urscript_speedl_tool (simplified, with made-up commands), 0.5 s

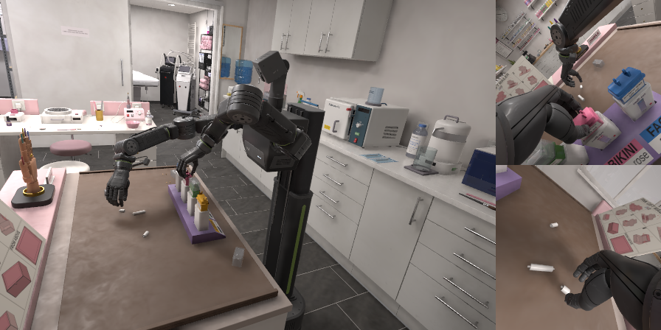R -412 555 963, 0 100 0, 2 0 -100, 30, tips 13 18 105, 18 60 105, 3 61 105, -10 61 103, -23 63 91. L -191 459 1049, -3 100 -1, 93 3 37, 18, tips 13 -24 104, 18 -55 105, 3 -55 104, -10 -54 102, -23 -52 91. Base. Camera 1452, 4 35 93, 99 -10 0

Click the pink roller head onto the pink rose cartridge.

right: speedl(in_tool([-0.001, 0.000, 0.001, 0.00, 0.00, 0.00]), a=5)
right: rq_move(160)
right: set_thumb([0.000, 0.000, 0.000])
right: set_index([0.000, 0.000, 0.000])
right: set_middle([0.000, 0.000, 0.000])
right: set_ring([0.000, 0.000, 0.000])
right: set_little([0.000, 0.000, 0.000])
left: speedl(in_tool([0.000, 0.000, -0.016, 0.00, 0.00, 0.00]), a=5)
left: rq_move(247)
left: set_thumb([0.000, 0.000, 0.000])
left: set_index([0.000, 0.000, 0.000])
left: set_middle([0.000, 0.000, 0.000])
left: set_ring([0.000, 0.000, 0.000])
left: set_little([0.000, 0.000, 0.000])
set_base([0.000, 0.000, 0.000])
